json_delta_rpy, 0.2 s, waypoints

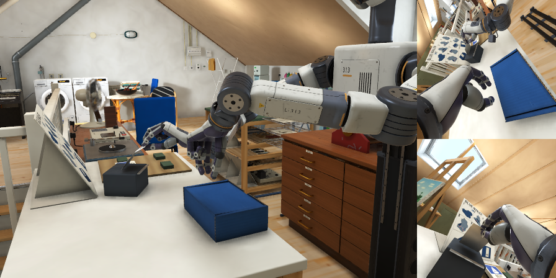R 761 -220 1006, 85 -32 -42, 40 -15 91, 0, tips 15 41 124, 23 52 125, 6 51 124, -10 40 61, -21 40 55. L 677 111 1001, 10 0 -99, -17 98 -1, 25, tips 15 -27 124, 24 -67 125, 6 -67 125, -10 -40 66, -22 -39 59. Base. Camera 973 883 1264, -35 -91 -22, -93 36 -3

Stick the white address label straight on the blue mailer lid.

{"right": {"position": {"x": 1.4, "y": -0.3, "z": 21.0}, "rotation": {"roll": 0.0, "pitch": 0.0, "yaw": 0.1}, "thumb": {"thumb_x": 1.7, "thumb_y": 14.0, "thumb_z": -5.5}, "index": {"index_x": -1.3, "index_y": -6.5, "index_z": -2.7}, "middle": {"middle_x": -0.4, "middle_y": -5.8, "middle_z": -3.0}, "ring": {"ring_x": 0.0, "ring_y": 0.0, "ring_z": -2.2}, "little": {"little_x": 0.0, "little_y": -0.6, "little_z": -0.7}}, "left": {"position": {"x": 0.4, "y": -0.1, "z": -0.2}, "thumb": {"thumb_x": 0.2, "thumb_y": -0.2, "thumb_z": 0.1}, "index": {"index_x": 0.1, "index_y": -0.2, "index_z": 0.0}, "middle": {"middle_x": 0.0, "middle_y": 0.1, "middle_z": 0.0}, "ring": {"ring_x": -0.1, "ring_y": 0.1, "ring_z": -0.5}, "little": {"little_x": 0.2, "little_y": 0.0, "little_z": 0.1}}, "base": {"forward": 0.0, "left": -0.1, "turn_left": 0.0}}
